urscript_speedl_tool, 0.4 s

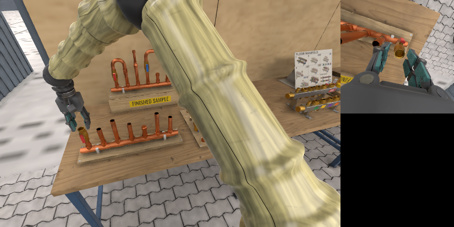R -399 456 529, 0 100 0, -96 0 -27, 46. Base. Head -14 37. Camera 649, 0 60 80, 100 0 0

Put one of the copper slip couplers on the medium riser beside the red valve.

speedl(in_tool([-0.021, -0.197, -0.038, 0.00, 0.00, 0.00]), a=5)
rq_move(151)
set_base([0.000, 0.000, 0.000])
set_head([0.00, 0.00])
